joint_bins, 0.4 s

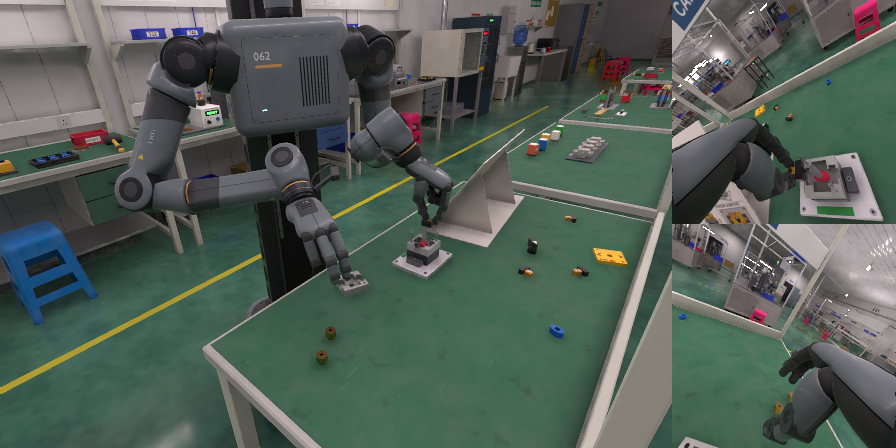R joints 8 35 -57 125 -24 -73 79, 469 -49 790, 29 13 -95, 95 -11 28, 61, tips 17 8 124, 27 85 125, 6 85 125, -13 40 67. L joints -18 17 -34 135 -34 -104 74, 365 227 787, 1 -1 -100, -61 -79 0, 0, tips 16 -35 124, 24 -57 125, 6 -45 64, -14 -42 57. Torso joints 582. Base. Camera 994 -232 1163, -84 30 -46, 36 93 -5

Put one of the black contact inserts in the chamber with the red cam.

128 128 128 128 128 128 128 164 128 128 128 128 128 128 128 128 128 128 128 128 126 130 128 128 128 132 128 0 128 128 128 128 128 128 128 128 128 128 128 128 128 128 128 128
